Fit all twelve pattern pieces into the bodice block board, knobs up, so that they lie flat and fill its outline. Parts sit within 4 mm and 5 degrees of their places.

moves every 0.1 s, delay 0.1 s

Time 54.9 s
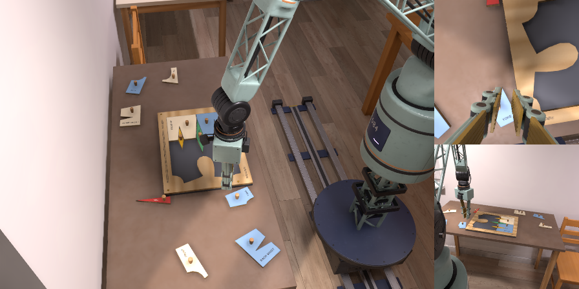C547 R514759449500600501514499599021e561568469

R519500451
R519500450498499500500
R519500450
R519500452499499499500
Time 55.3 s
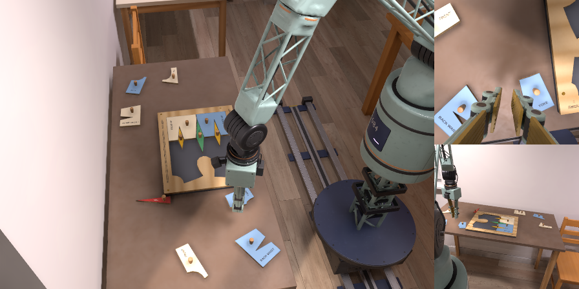C547 R523759427499600501513499599021e568568453

R518501455499498499500
R516502461
R511505471
R508508480
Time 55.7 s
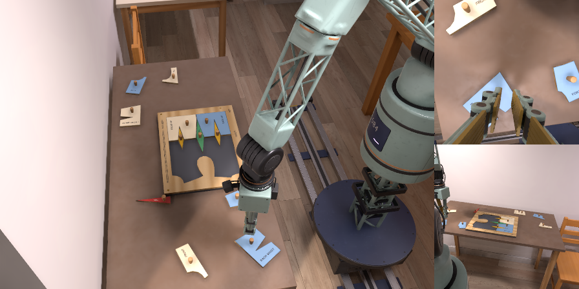C547 R529759410499600502511498599021e574570440

R504510490
R501510497
R499507500
R500504500
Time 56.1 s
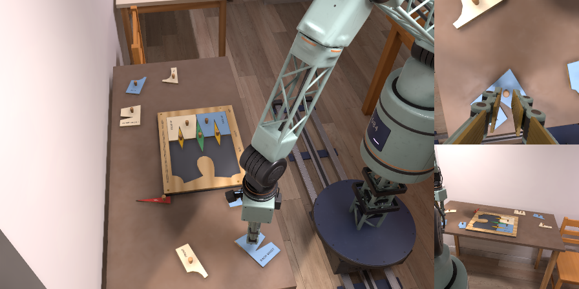C547 R532763404500600501511499599021e574573435

hold
hold
hold
R499505500500500500515
R499511500
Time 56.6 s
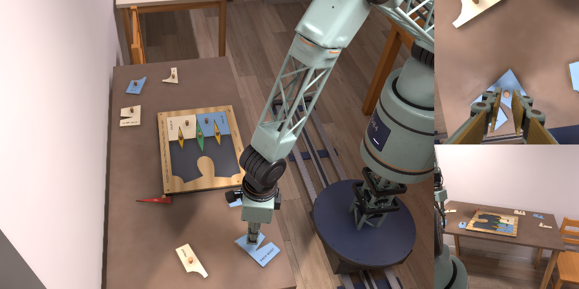C547 R532764404500600500511500599021e574574436

R499514500
R499513500
R500510500
R500506500
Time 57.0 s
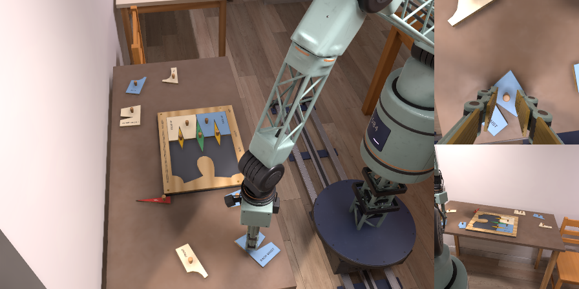C547 R531769404500600501511499599036e571578434

hold
R500501500
hold
hold
R500501500500500500471
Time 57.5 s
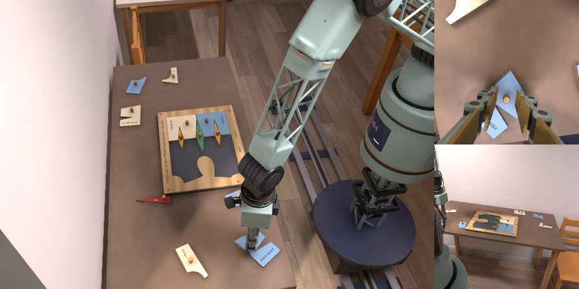C547 R531771404500600500511500599036e571579434

hold
hold
hold
hold
hold
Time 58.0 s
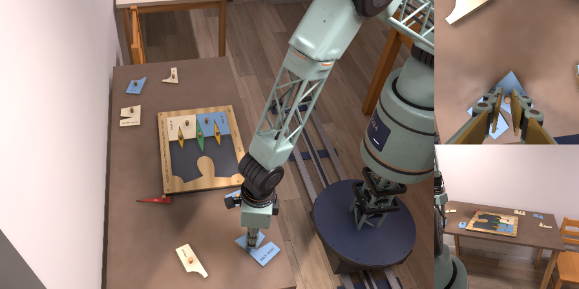C547 R531771404500600500511500599013e571579434

hold
hold
R500495500
R500488500
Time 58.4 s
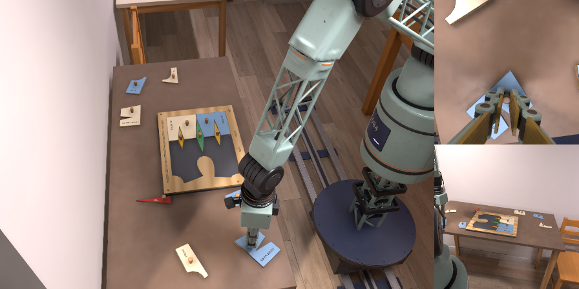C547 R531771404500600500511500599012e571579433

R500480500
R500474500
R499474504500498499500
R497480511500497499500
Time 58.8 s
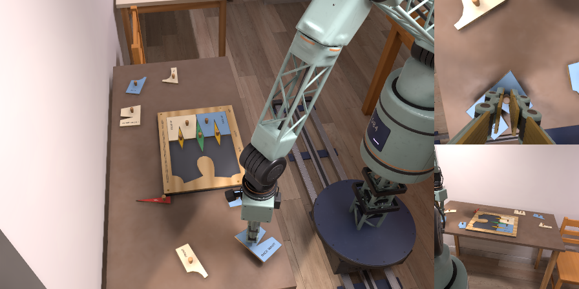C547 R531761404499600500511500599012e574573436

R493490521500494499500
R490496531500491499500
R487499540500489500500
R485500547501487500500
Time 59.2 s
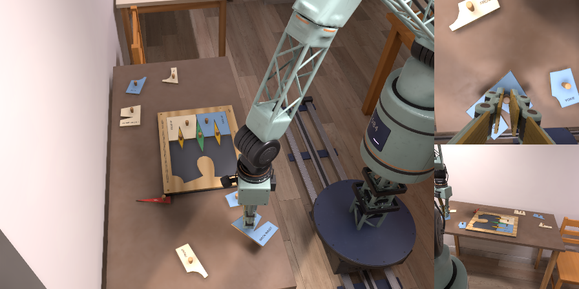C547 R528757415500600499500501600012e574568444

R484500551501486500500
R483500552501486500500
R483499552502486500500
R484500552502485501500
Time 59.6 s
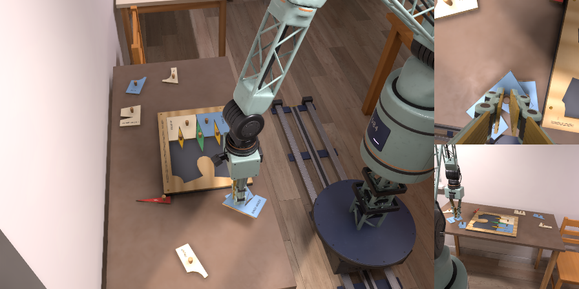C547 R521757437501600499478502598012e567566458

R484501551502485501500
R484500551502486501500
R484500552502486500500
R484500552502486500500
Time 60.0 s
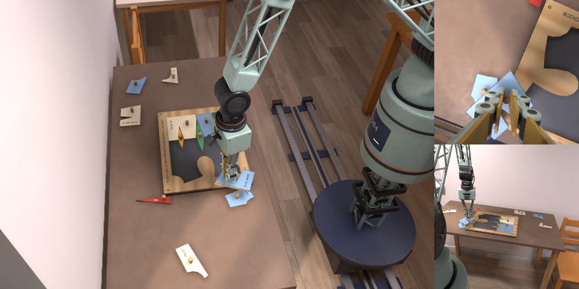C547 R513757460500600499457501590012e561566474

R483500551501485500500
R483500551502485501500
R484500551502486501500
R485500549502487501500
